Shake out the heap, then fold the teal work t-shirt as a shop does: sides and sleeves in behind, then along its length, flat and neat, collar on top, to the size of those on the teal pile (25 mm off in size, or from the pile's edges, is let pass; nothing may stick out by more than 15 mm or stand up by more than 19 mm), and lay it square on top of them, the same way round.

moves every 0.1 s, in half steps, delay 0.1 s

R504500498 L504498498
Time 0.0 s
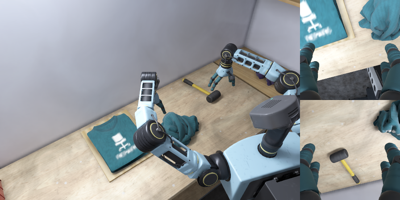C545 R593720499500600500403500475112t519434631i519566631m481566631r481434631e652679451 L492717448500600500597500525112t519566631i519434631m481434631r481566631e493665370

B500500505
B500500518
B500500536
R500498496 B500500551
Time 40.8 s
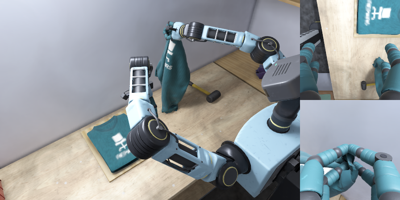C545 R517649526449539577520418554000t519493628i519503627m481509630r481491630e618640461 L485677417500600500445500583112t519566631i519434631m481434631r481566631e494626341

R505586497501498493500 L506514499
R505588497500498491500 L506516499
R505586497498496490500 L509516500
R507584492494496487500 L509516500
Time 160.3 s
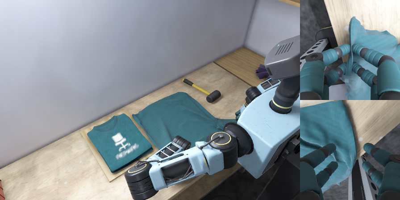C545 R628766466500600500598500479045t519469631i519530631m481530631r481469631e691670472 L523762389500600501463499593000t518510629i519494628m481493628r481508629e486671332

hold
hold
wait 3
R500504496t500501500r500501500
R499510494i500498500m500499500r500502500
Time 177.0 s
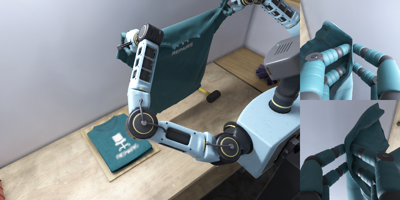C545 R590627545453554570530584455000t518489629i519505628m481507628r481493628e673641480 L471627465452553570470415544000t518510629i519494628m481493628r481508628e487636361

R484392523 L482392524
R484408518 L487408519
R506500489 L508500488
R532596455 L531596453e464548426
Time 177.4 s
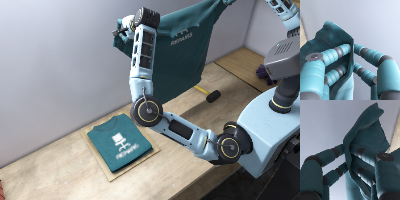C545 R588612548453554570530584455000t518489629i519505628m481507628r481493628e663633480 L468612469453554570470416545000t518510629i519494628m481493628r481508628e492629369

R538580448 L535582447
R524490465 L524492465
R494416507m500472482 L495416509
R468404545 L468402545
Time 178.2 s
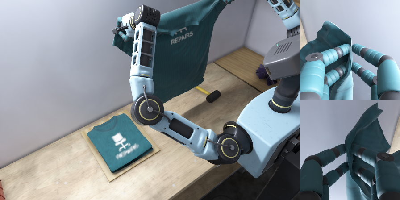C545 R588615548453554570530584455000t518489629i519505628m481507629r481493628e665635480 L468615468453554570470416545000t518510629i519494628m481493628r481508628e491631367

R518540472 L519538474
R498510501 L498508501
R487506519 L486506517
L485506520
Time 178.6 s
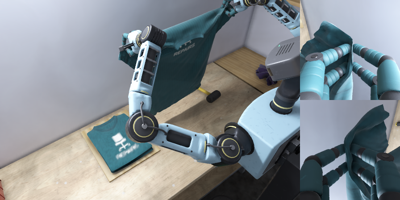C545 R592626542453552571529585456000t518489629i519505628m481507629r481493628e675641479 L473626462452553570471415544000t518510629i519494628m481493628r481507628e487637360

hold
hold
hold
R507494490
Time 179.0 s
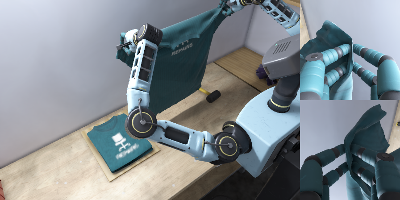C545 R589627546453553570530585456000t518489629i519505628m481507629r481493628e673641480 L470627466453554570470416545000t518510629i519494628m481493628r481507628e487637361

hold
hold
hold
L499500498
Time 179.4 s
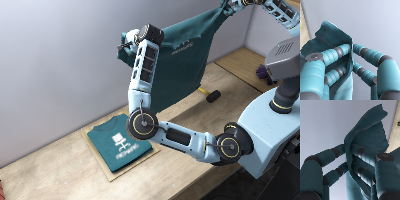C545 R590627544453553570529585456000t518489629i519505628m481507629r481493628e673641480 L471627465452553570470415544000t518510629i519494628m481493628r481507628e487637361

hold
hold
hold
hold
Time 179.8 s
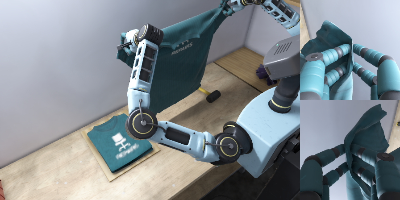C545 R590627545453553570530585456000t518489629i519505628m481507629r481493628e673641480 L471627465452553570470415544000t518510629i519494628m481493628r481507628e487637361

hold
hold
hold
hold
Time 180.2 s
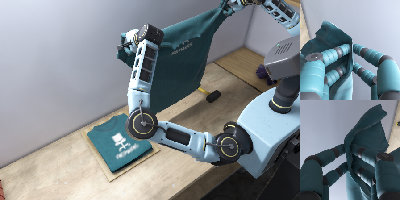C545 R590627545453553570530585456000t518489629i519505628m481507629r481493628e673641480 L471627465452553570470415544000t518510629i519494628m481493628r481507628e487637361

hold
hold
hold
hold
hold
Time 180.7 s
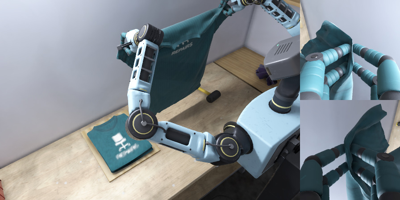C545 R590627545453553570529585456000t518489629i519505628m481507629r481493628e673641480 L471627465452553570470415544000t518510629i519494628m481493628r481507628e487637361

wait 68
R497498503 L495500504501500502500
R491498513503500501500 L489500514503500501500
R479500532505500502500 L477502531506500504500e503496521
R466504546507500506500 L466504546507500506500
R460508558510500507500 L460508556510500507500
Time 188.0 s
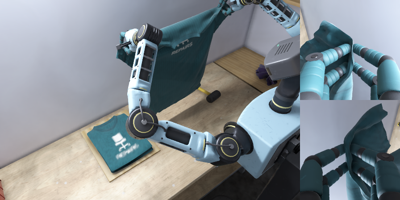C545 R588627547453552571529585457000t518489629i519505628m481507629r481493628e671641480 L469627467452552571471415543000t518510629i519494628m481493628r481508628e488637363

R457512559510500507500 L459512559510500507500
R460514558512500508500 L460514556510500508500
R464516552510500508500 L462516551510500508500
R468518545512500508500 L468518545512502508500
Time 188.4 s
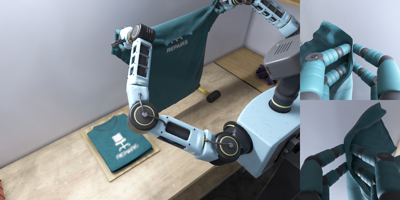C545 R581629557451548573527588461000t518489629i519505628m481507629r481493628e665641482 L462629478451547573474412539000t518510629i519494628m481493628r481507628e488637369

R471520542510500508500 L470522540512502508500
R474526538510502507500 L473528537510500507500
R474534534 L474536534
R477546532505500502500 L476546533506500504500
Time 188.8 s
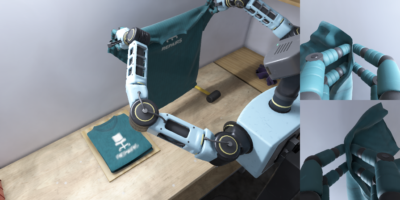C545 R576632566449542575523591465000t518489629i519505628m481507629r481493628e660644484 L457632486450541576477409535000t518510629i519494628m481493628r481507628e489640373

R480556529505500502500 L478556530
R483564525505500502500 L480564524
R485566520 L485568520503500503500
R491554513503500503500 L491556513
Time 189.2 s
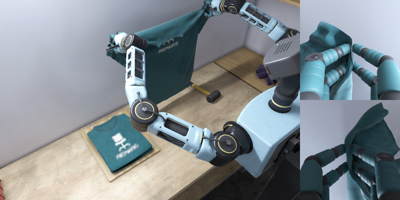C545 R572641571449539577522592468000t518489629i519505628m481507629r481493628e657647485 L453641492449539577479408533000t519510629i519494628m481493628r481507628e489644376

R494540507 L494540507
R501522502 L498522501
hold
L502502495
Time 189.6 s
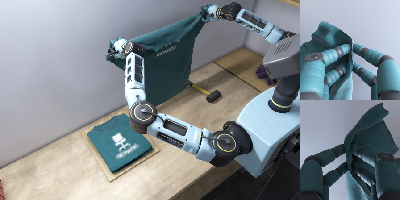C545 R570649574448538577521593469000t518489629i519505628m481507629r481493628e657651486 L451649494449538577479407531000t519510629i519494628m481493628r481507628e488647377

hold
hold
hold
hold
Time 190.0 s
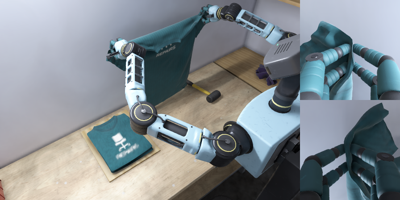C545 R571649574448537577521593469000t518489629i519505628m481507629r481493628e657651486 L451649494449538577479407531000t519510629i519494628m481493628r481507628e488648377

R503500497 L502502495
R502504495 L502506495
R504514494497500499500 L504514494499500498500
R505522491 L505520491
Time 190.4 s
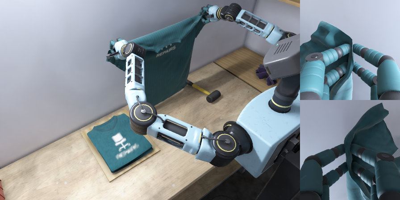C545 R571650574448538577521593469000t518489629i519505628m481507629r481493628e657651486 L451650494449538577479407531000t519510629i519494628m481493628r481507628e488648377

R507532490497500497500 L506530489497498497500
R508540488494500496500e506506499 L507540486494498496500e497506495
R510548484493502494500e511506499 L510550484493498494500e497508495
R512554479491502495500 L514554478491500495500
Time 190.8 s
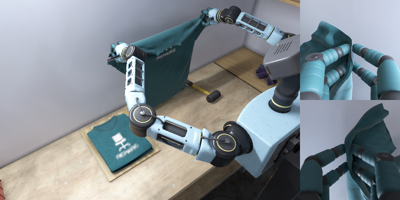C545 R571655573449540576522592467000t518489629i519505628m481507629r481493628e659652486 L452655493449540576478408533000t519510629i519494628m481493628r481507628e487649375

R518558472490500492500 L518558472488500492500
R522562466486498489500 L523562463485502491500
R529562458483498488500 L528564456482502489500
R535564451483498486500 L534562449482502489500
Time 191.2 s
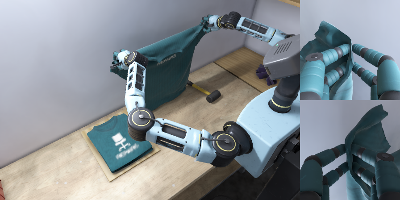C545 R573664569451546574526589462000t518489629i519505628m481507629r481493628e663654485 L454665489450546574475411538000t519510629i519494628m481493628r481507628e486651372

R540560442482500484500 L540560442479500488500
R543558436480500485500 L544558438479500488500
R546556433480498485500 L546556433479500488500
R550556431480498485500 L547556430479502488500
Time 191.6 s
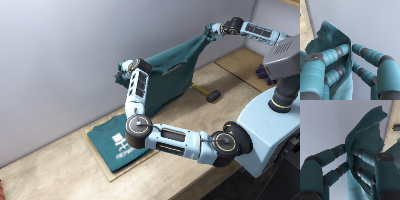C545 R579675560455557569533582453000t518489629i519505628m481507629r481493628e670656484 L460675480454557568469418548000t519510629i519494628m481493628r481507628e484653366

R549556429480498485500 L546556428479502488500e495500460
R549554429480498485500 L548556427479502488500e496502458
R549554429480498485500 L546554428478502486500
R548556432480498485500 L547556430478502486500
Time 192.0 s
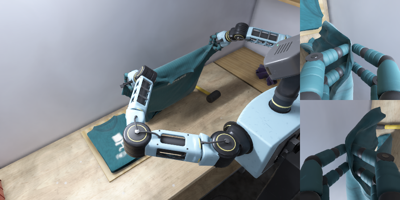C545 R587685549459567561539574445000t518489629i519506628m481507629r481493628e678658481 L468685469458567562465426557000t519510629i519494628m481494628r481507628e483654358

R546558433480498485500 L544558433478502486500
R543560436479498483500 L543560436478502486500
R542560439479498483500i500474483e524500485 L542562439478502486500
R542562439479498483500r500527483 L541562440476502487500
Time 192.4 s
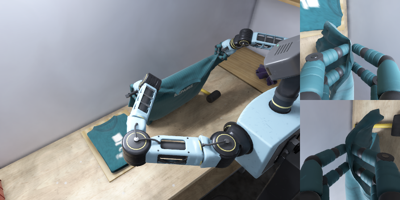C545 R594695538464577553545564438000t518489629i519506628m481507629r481493628e684659478 L475695458464577554460436566000t519510629i519494628m481494628r481507628e483656352

R543562441479498483500 L541562440476502487500
R541564440479498483500 L541562440476502487500m500526483
R541564440479498483500 L541562440478502486500
R541564440479498483500 L541564440478502486500
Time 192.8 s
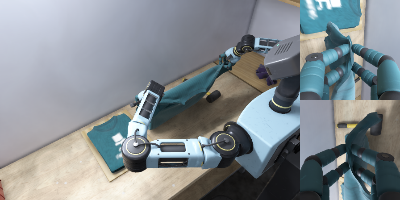C545 R601706528471585543551552432000t518490629i519506628m481507629r481493628e688660475 L482706448471585544457448573000t519510629i519494628m481494628r481507628e483658348

R541564441477498484500 L541566440478502486500
R541562441477498484500 L541564441478504486500
R541562441477496484500 L539564440478502486500
R541562440480496485500 L541562441478502486500
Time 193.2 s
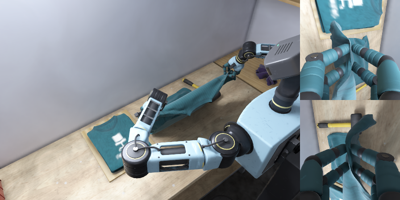C545 R608717518478592532556539427000t518490629i519506628m481507629r481493628e691662473 L489717438478592533454460580000t519510629i519494628m481494628r481508629e483660345

R541562440480496485500 L541562440476502487500
R542562439480498485500 L542560439478504486500e501508493
R542562439480498485500 L541560440479504488500e501506493
R542560439483498486500 L541560440482504489500
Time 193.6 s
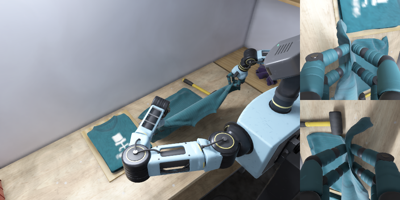C545 R614728508486597521560525424000t518490629i519506628m481507629r481493628e694663471 L495728428486597521453474585000t519510629i519494628m481494628r481508629e483663343

R542560439483496488500 L542562439483504488500
R542560439484496490500 L541562437484502490500
R542560439484496490500 L541560437484502490500
R542560439486496489500 L541560437484504490500
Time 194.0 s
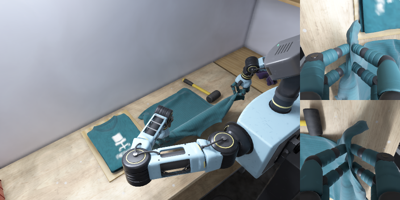C545 R621738498492599511563513424000t518490629i519506628m481507629r481493628e696664469 L502738418492599512454486588000t519510629i519494628m481494628r481508629e483664341

R542560439486496489500 L543558436484504490500
R543558436484496490500 L543558436484504490500
R545556435484496490500 L543556436484504490500r500472482
R545554435484496490500 L545554435484504490500
